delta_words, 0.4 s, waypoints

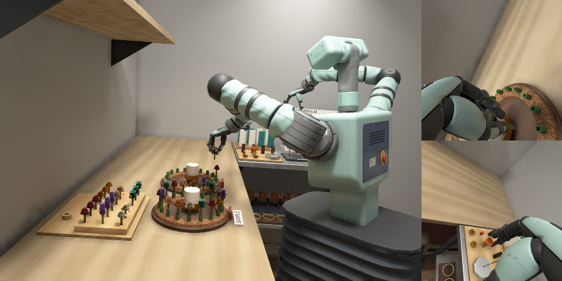R 407 145 1626, 0 100 0, -72 0 70, 81, tips 13 -10 103, 18 89 104, 3 90 105. L 41 319 1372, -13 98 -15, 93 7 -35, 2, tips 13 -31 104, 20 -45 105, 6 -46 105. Base. Camera 454, 1 20 98, 100 -7 0

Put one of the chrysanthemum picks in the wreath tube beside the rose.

R left 1 up 1 near 1 tipaway 0 L right 1 down 5 away 2 tipaway 1 close 1t500499500i500499500m500501499 B500500500
